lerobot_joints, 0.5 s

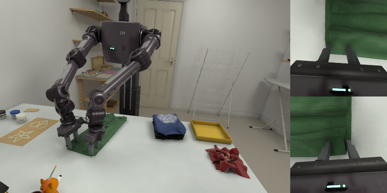R joints 58 -5 -74 17 -60 -18 9, 564 -38 17, 0 12 -99, 100 2 0, 40. L joints 69 6 -119 42 -49 12 45, 561 88 17, 1 -12 -99, -100 -1 0, 40. Torso joints 827. Base. Camera 1086 488 548, -90 -26 -34, -30 95 7
{"right_j1.pos": 57.7, "right_j2.pos": -5.0, "right_j3.pos": -73.7, "right_j4.pos": 16.9, "right_j5.pos": -60.3, "right_j6.pos": -18.4, "right_j7.pos": 9.3, "right_grip.pos": 36, "left_j1.pos": 69.5, "left_j2.pos": 6.0, "left_j3.pos": -118.7, "left_j4.pos": 41.7, "left_j5.pos": -48.8, "left_j6.pos": 11.9, "left_j7.pos": 45.0, "left_grip.pos": 36, "t1.pos": 827.5, "forward.pos": 0.0, "left.pos": 0.0, "turn_left.pos": 0.0}

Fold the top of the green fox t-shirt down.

{"right_j1.pos": 56.9, "right_j2.pos": -3.0, "right_j3.pos": -74.0, "right_j4.pos": 21.0, "right_j5.pos": -60.8, "right_j6.pos": -19.3, "right_j7.pos": 11.2, "right_grip.pos": 22, "left_j1.pos": 69.4, "left_j2.pos": 6.9, "left_j3.pos": -118.3, "left_j4.pos": 43.3, "left_j5.pos": -48.6, "left_j6.pos": 11.2, "left_j7.pos": 45.2, "left_grip.pos": 27, "t1.pos": 827.0, "forward.pos": -0.1, "left.pos": 0.0, "turn_left.pos": 0.0}
